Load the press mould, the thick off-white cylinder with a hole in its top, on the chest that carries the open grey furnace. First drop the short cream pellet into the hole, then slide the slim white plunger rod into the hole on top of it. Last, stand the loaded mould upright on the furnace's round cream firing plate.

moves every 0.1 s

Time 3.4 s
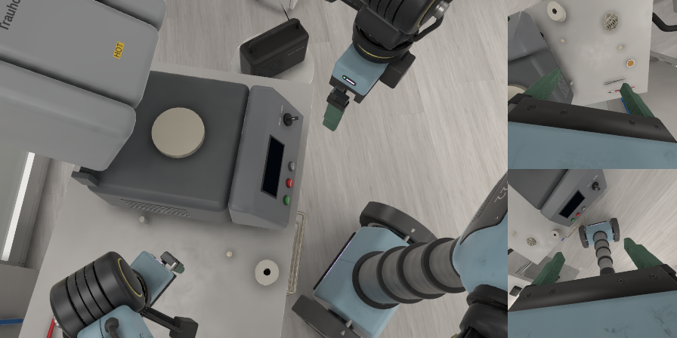C571 R537633321501600500562500578110e593592369 L462663251501600500437500422110e506595192

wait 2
L499501499
L498503497501500500500
L497506495503500500500
L496508493504500501500
L495510492504499501500
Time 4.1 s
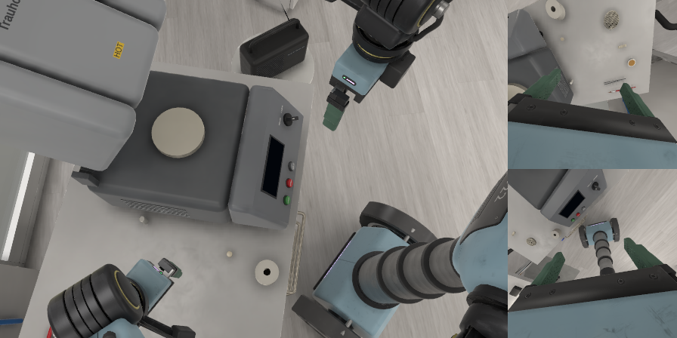C571 R537633321501600500562500578110e593592369 L461665249501600503437503422110e506598189

L494512491505499500500e502509489
L493514490506500500500e503511487
L493517489506500501500e503516484
L493521488507500502500e503520482
L493522489509500503500e505522480
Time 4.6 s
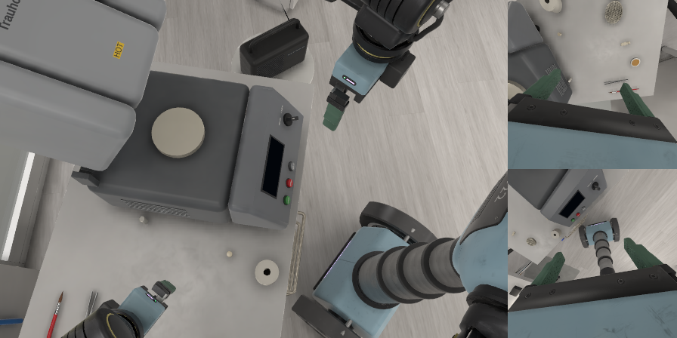C571 R537633321501600500562500578110e593592369 L457674243499599515438511423110e507605181

L491523489509500504500e506525480
L489523491510500506500e507528480
L488524495510501508500e508532480
L489524501511503510500e507535483
L491526508511504510500
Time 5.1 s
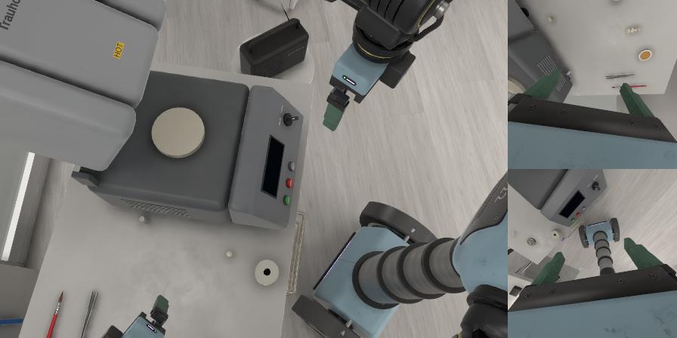C571 R537633321501600500562500578110e593592369 L451687240488593534434518427110e511622171

L493526518512505511500e503539493
L495525527513506511500e503543496
L495517535513507513500e500541502
L493505538511508514500e497531506
L491492540510508516500e495521508
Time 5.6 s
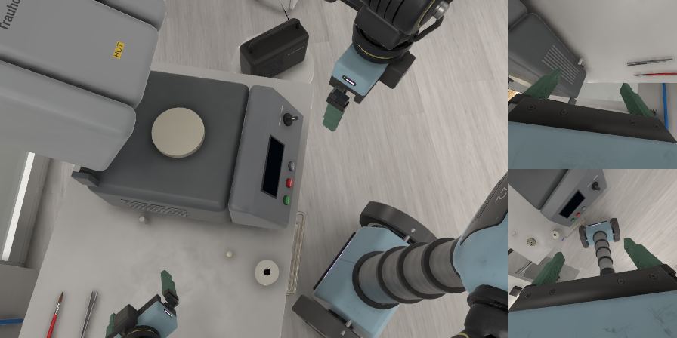C571 R537633321501600500562500578110e593592369 L448697256474579556422517440110e512642170

L492485542509508517500e493519511
L495480547509508518500e492520514
L498475552510509518500e490518517
L502469556511511520500e488515520
L502463557511513526500e487513522
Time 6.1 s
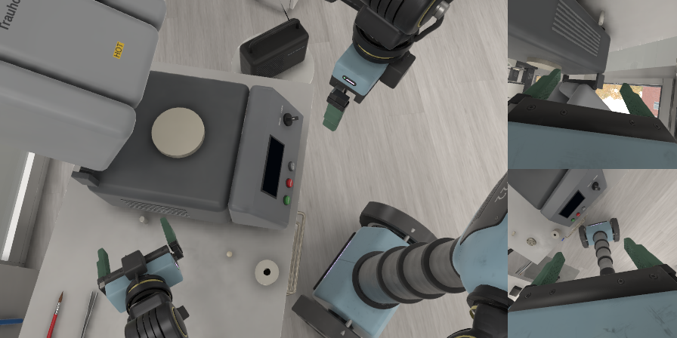C571 R537633321501600500562499578110e593592369 L446685283462555575410497456110e507653178

L500463546510511531500e492514517
L499467531508509533500e497514511
L502471521507508534500e501515507
L507471518507508534500e503516505
L515473517507508533500e504516505
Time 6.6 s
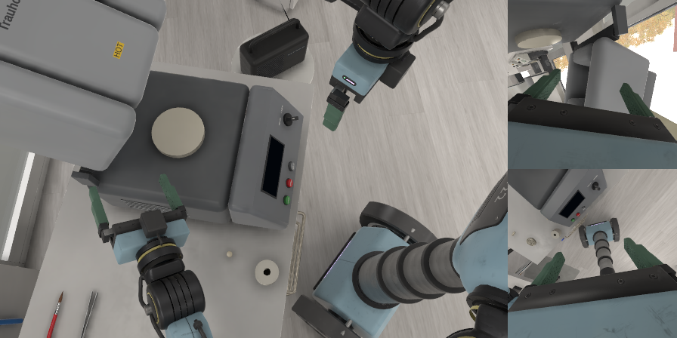C571 R537633321501600500562500578110e593593369 L448667300456516588420449469110e505660185

L521474516506509533500
L527477515505511533500
L532481513504511533500
L536486512503511533500e506517505
L536493509501511534500e507517505
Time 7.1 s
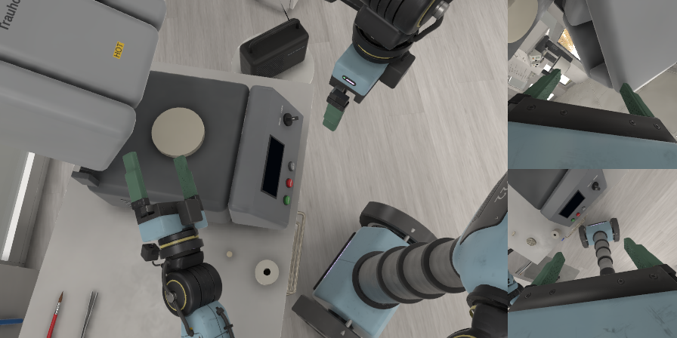C571 R537633321501600500562500578110e593592369 L461656307471486595454415474110e508669187

L532500505498509537500
L525508501495507540500
L520516499493506541500e505508501
L518523497492506541500e505509501
L516529496490507539500e505508500
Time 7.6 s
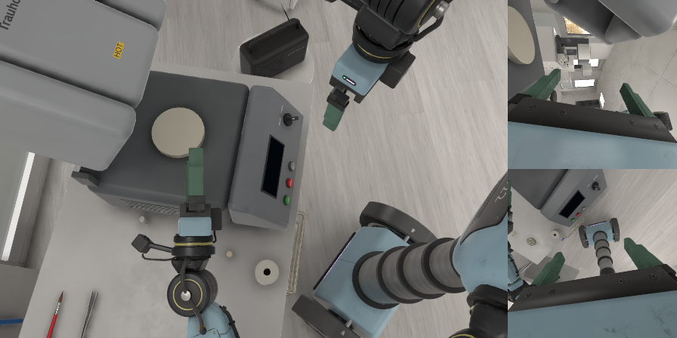C571 R537633321501600500562500578110e593592369 L476660309499483599519403483110e511674188

L514534495489508537500e504506500
L512538494488508535500e504505500
L509541492488508533500e504505500
L506543489487508530500e505506500
L503543487486508528500e504505500
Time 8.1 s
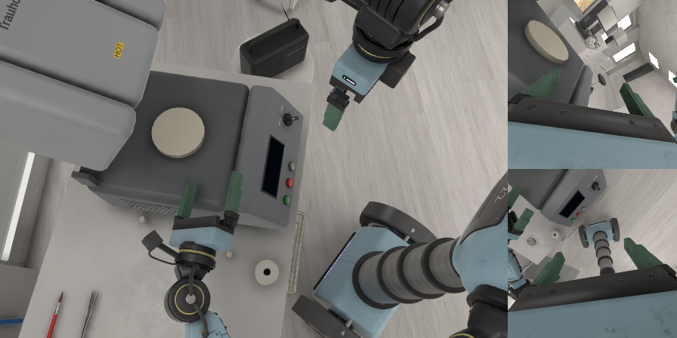C571 R537633321501600500562500578110e593592369 L483682304518513597578438493110e513677188

L500543485486508526500e503504500
L498541484486509524500e503504500
L496545480484508520500e504503499
L491554474481506516500e504502496
L495502498501500498500e500500500
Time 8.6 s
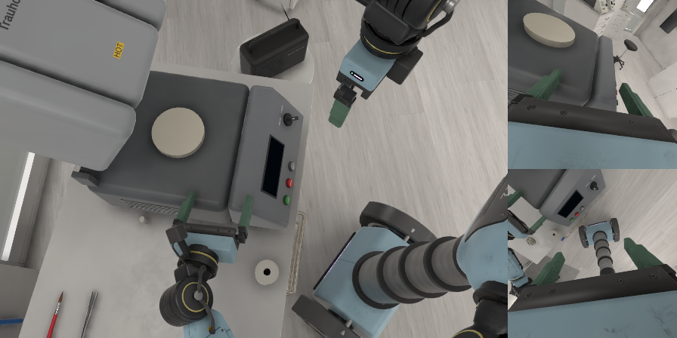C571 R539633322500600500562500578110e593592369 L485694300522538590597483483107e515681190

L493499498502497492500e499498499
hold
hold
hold
L498496496
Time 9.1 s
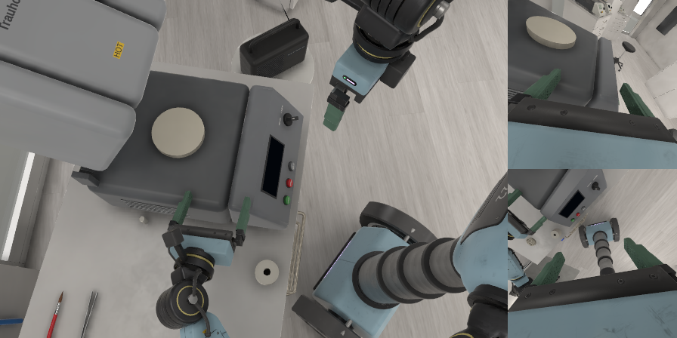C571 R538633321500600500562500578110e593592369 L484694300522534591597479484110e515681189

L497492489497498497497
L496490478497499499500
L497493471496500501500
L496501471494501503500
L496509475492502505500
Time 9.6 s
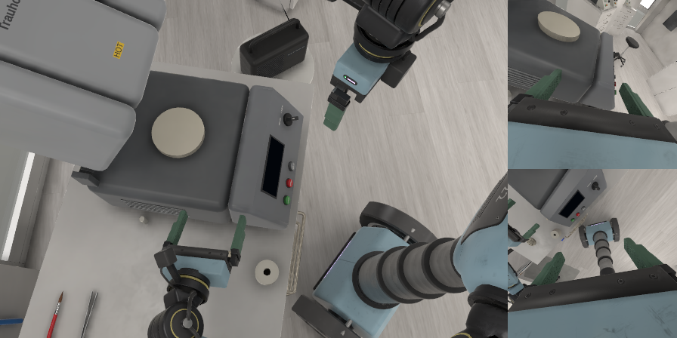C571 R537633321500600500562500578110e593592369 L482691288521541589597479486107e516673180

L496517481491502505500
L497524486490502506500
L497533490487503508500
L497540493485504509500
L496545495484504509500
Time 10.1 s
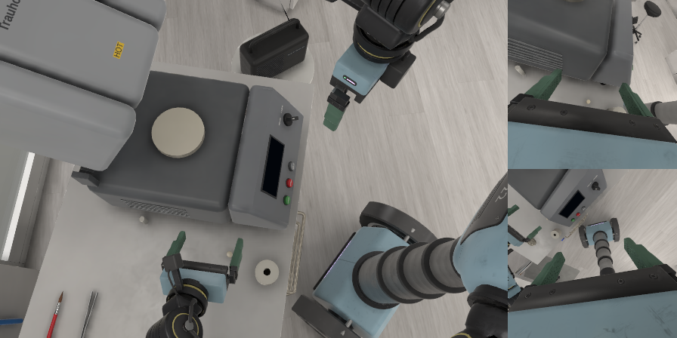C571 R537633321501600500562500578110e593592369 L480706281519561577598489485107e514669179

L496546496485504509500
L498538497489503507500
L499527497493502504500
L499514498496501502500
hold
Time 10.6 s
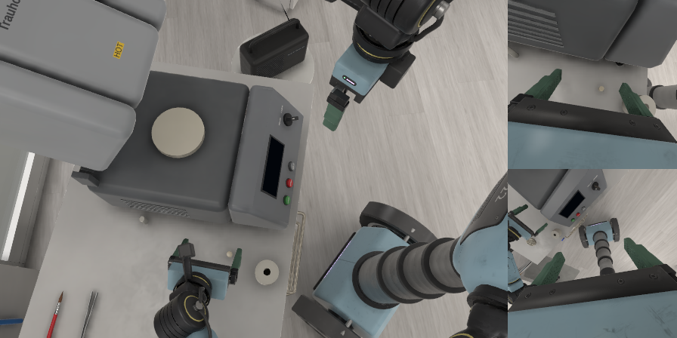C571 R537633321501600500562500578110e593592369 L479724279515576563598496481107e513672183

hold
hold
hold
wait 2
L505502500501502500460
L511505500503503500460
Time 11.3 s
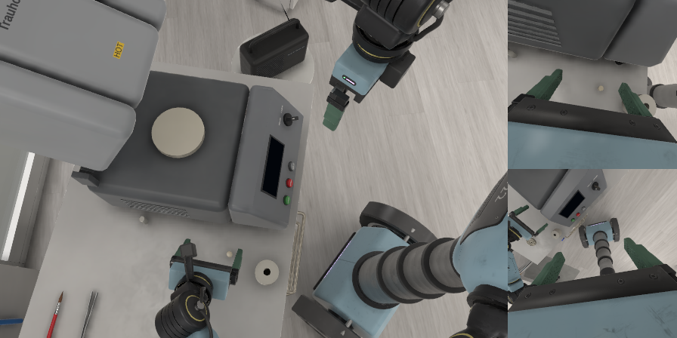C571 R537633321501600500562500578110e593592369 L480724279516575564598497479097e513672183

L514510500506505500460
L514514499507507499460
L512518499508508499460
L510519499507507498500
L506517499505506499500
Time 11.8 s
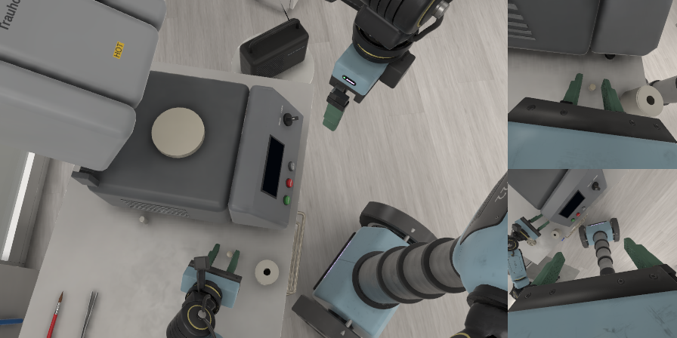C571 R537633321501600500562500578110e593592369 L487733278526566570594498467036e518678183

L503513500504504499500
L501507500
hold
L500500500
hold
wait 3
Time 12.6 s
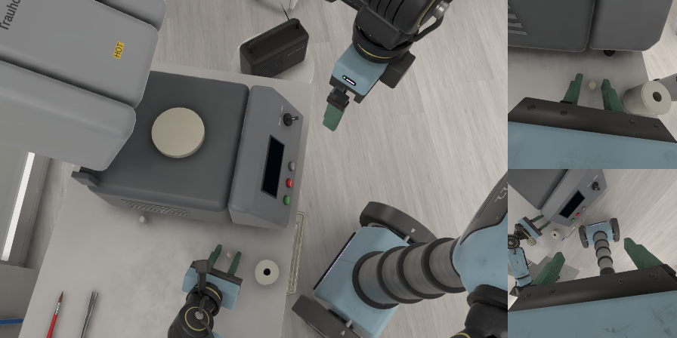C571 R537633321501600500562500578110e593592369 L487735278528564571593498465036e519681185

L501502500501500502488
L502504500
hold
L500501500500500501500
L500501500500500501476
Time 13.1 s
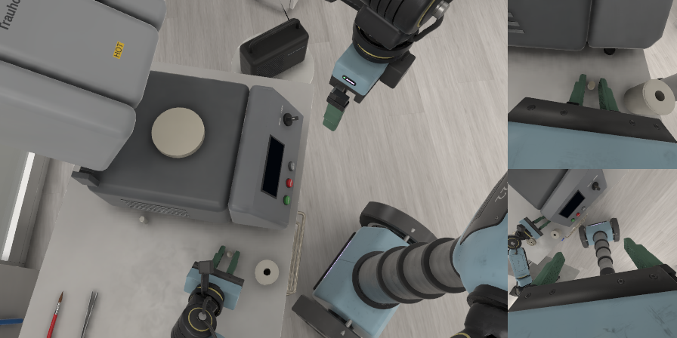C571 R537633321501600500562500578110e593592369 L488736278527564572594501465024e519681184

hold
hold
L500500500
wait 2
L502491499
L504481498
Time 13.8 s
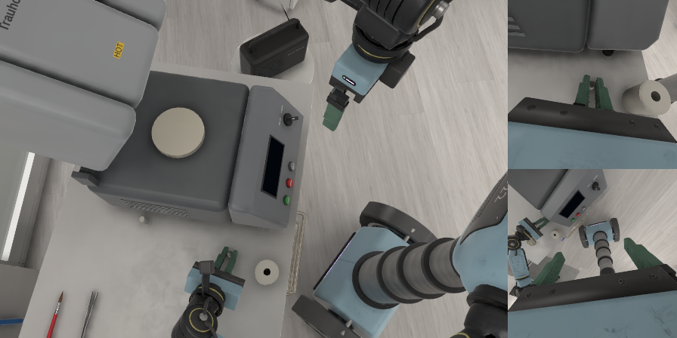C571 R537633321501600500562500578110e593592369 L488734278526564572594501465011e519680183

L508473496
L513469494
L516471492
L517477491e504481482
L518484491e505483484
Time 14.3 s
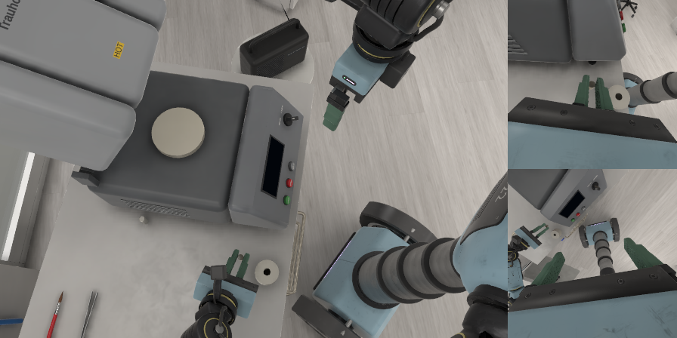C571 R537633321501600500562500578110e593592369 L496720274526564572594501465013e519669174

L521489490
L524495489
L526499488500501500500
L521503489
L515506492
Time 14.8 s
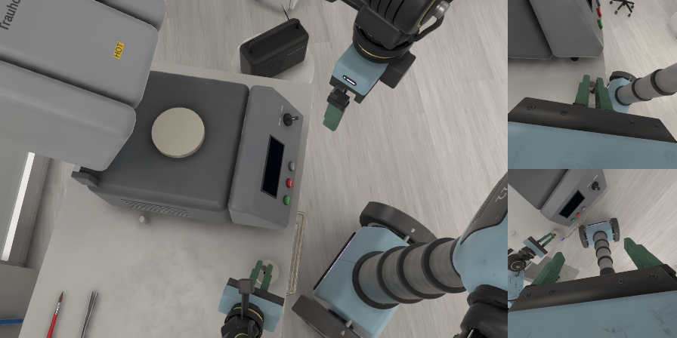C571 R537633321501600500562500578110e593592369 L507718268527565572593501464012e522658165

L507505496
L502501499
hold
L500500500
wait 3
L500505500
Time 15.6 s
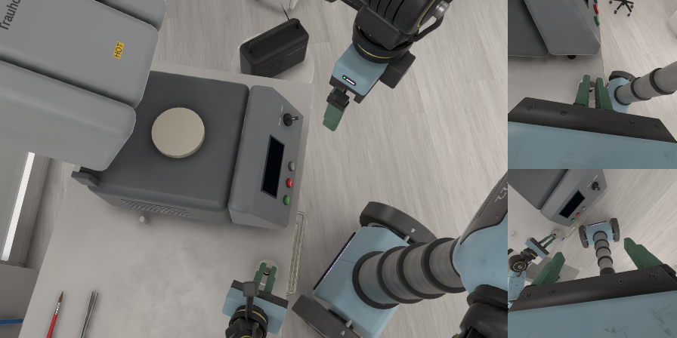C571 R537633321501600500562500578110e593592369 L509719268527564572593501464011e523657164

L500509499
L500509499
L500506500
L500505500
L500505500
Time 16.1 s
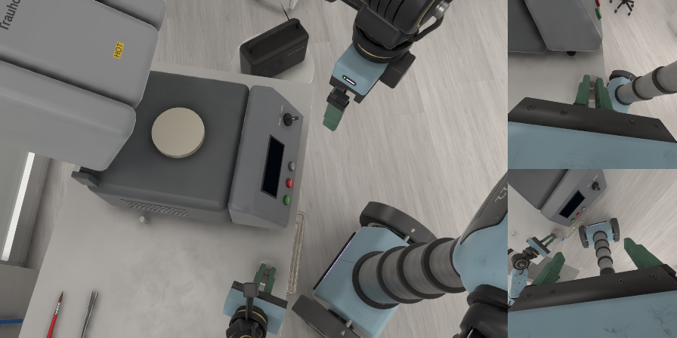C571 R537633321501600500562500578110e593592369 L509723267527564572593501464011e524661165

hold
hold
hold
L500500500500500500513
hold
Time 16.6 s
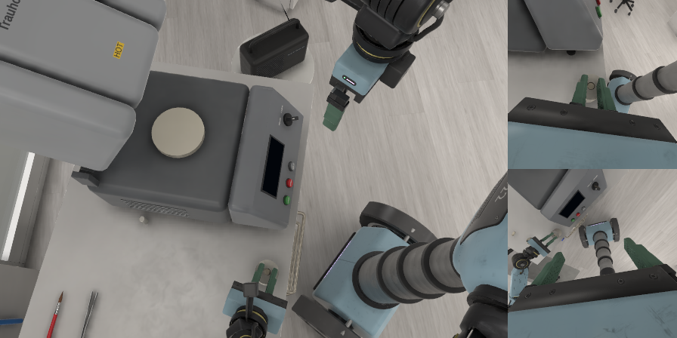C571 R537633321501600500562500578110e593592369 L509724267527564572593501464024e524661165

hold
hold
L497497501500500500524
L490491502500499500500
L478488504500498500500
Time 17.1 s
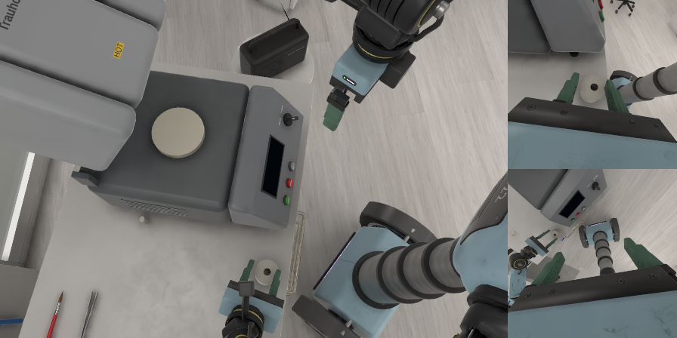C571 R537633321501600500562500578110e593592369 L506721268526564572594501465048e524661166

L465488506500497500500
L456490508500496500500
L451491509501496500500
L449492510500495499500
L449492510500494500500
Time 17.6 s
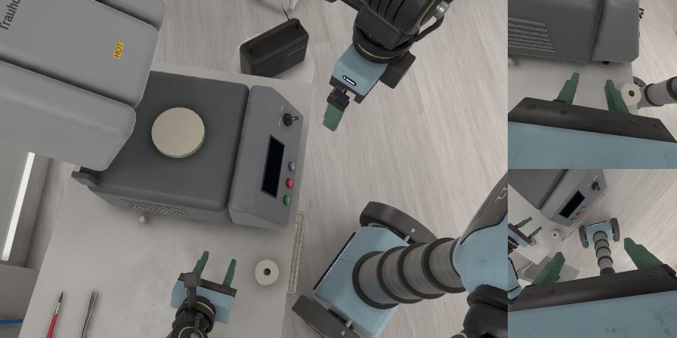C571 R537633321501600500562500578110e593592369 L481716273521564574596500472048e517668175

L449493510500494500500
L449493509500494500500
L452494510500495500500
L455495511500495500500
L461500514500495501500
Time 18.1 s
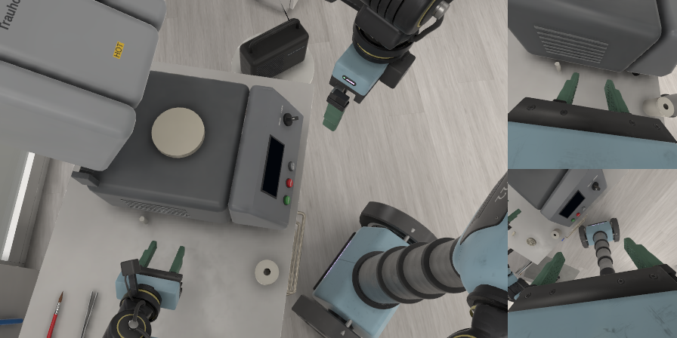C571 R537633321501600500562500578110e593592369 L457713278515564576598500480048e508673192

L467508519500495501500
L471517525500495500500
L473525530500495500500
L476529531499495501500
L479530528499496501500
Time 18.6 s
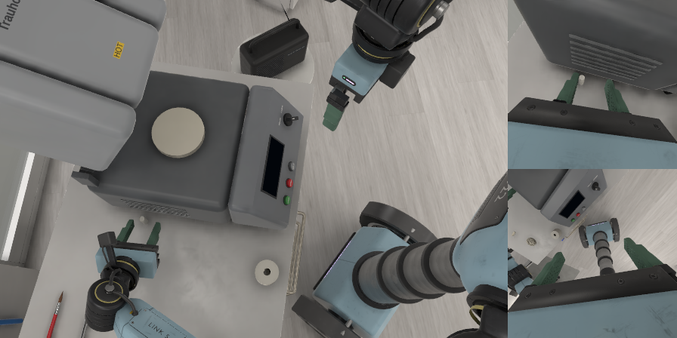C571 R537633321501600500562500578110e593592369 L440724294508564576599500489048e501676215

L485526520
L493521511500498500500
L497514503
L499507500
hold
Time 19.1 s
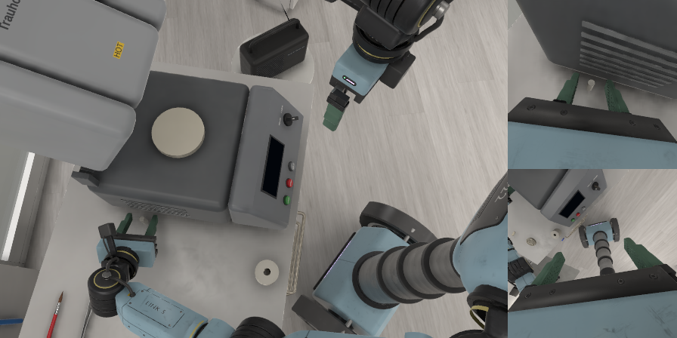C571 R537633321501600500562500578110e593592369 L437732298507564577600500491048e500675229

hold
hold
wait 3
L499501501500500500475
L499501502499500500460
L499500502499500500460
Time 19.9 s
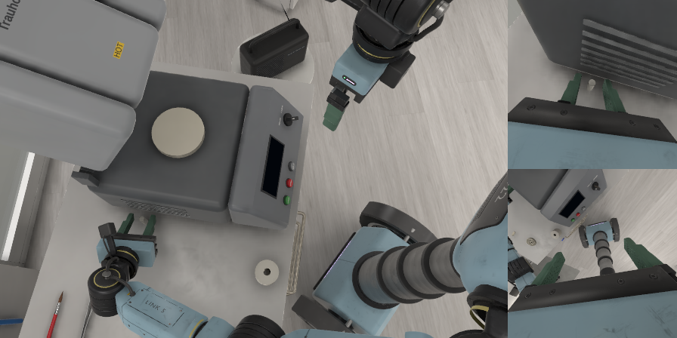C571 R537633321501600500562500578110e593592369 L437733298507564576600500491033e499675230

L499500501500500500467
L500500500
hold
hold
hold
hold
